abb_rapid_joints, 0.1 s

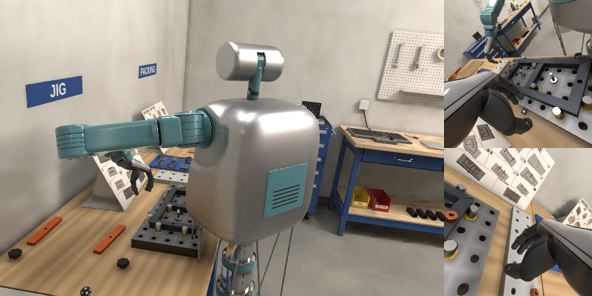R joints 63 49 -88 107 37 -50 51, 477 -176 102, 0 -1 -100, 92 39 0, 31, tips 15 24 124, 24 69 125, 6 70 126. L joints 74 70 -95 114 107 -45 -43, 348 225 152, -13 -5 -99, -25 97 -1, 39, tips 15 -20 124, 24 -74 125, 7 -74 125. Torso joints 429. Base. Camera -749 749 733, 74 -60 -30, -61 -79 10
T_ROB_R: MoveAbsJ [63.4,48.9,-87.6,106.6,36.7,-49.7,50.5], vmax, fine, tool0;
T_ROB_R: g_MoveTo 30.6;
T_ROB_R: Set_thumb [15.1,24.1,124.3];
T_ROB_R: Set_index [23.6,69.2,125.0];
T_ROB_R: Set_middle [6.0,70.3,125.7];
T_ROB_L: MoveAbsJ [74.3,69.6,-95.2,114.2,106.7,-45.1,-43.2], vmax, fine, tool0;
T_ROB_L: g_MoveTo 39.1;
T_ROB_L: Set_thumb [14.6,-19.8,123.8];
T_ROB_L: Set_index [23.7,-73.9,125.4];
T_ROB_L: Set_middle [6.8,-73.9,125.0];
Set_torso [428.7];
Set_base [0.0,0.0,0.0];

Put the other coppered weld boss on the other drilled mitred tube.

T_ROB_R: MoveAbsJ [65.7,53.1,-89.5,98.9,47.9,-39.2,36.0], vmax, fine, tool0;
T_ROB_R: g_MoveTo 30.9;
T_ROB_R: Set_thumb [15.2,23.3,124.3];
T_ROB_R: Set_middle [6.0,70.4,125.7];
T_ROB_L: MoveAbsJ [74.3,69.8,-95.2,114.5,106.4,-44.8,-42.7], vmax, fine, tool0;
T_ROB_L: g_MoveTo 39.2;
T_ROB_L: Set_thumb [14.8,-19.7,123.8];
T_ROB_L: Set_index [23.7,-74.0,125.4];
T_ROB_L: Set_middle [6.8,-74.0,124.9];
Set_base [0.1,-0.1,0.0];
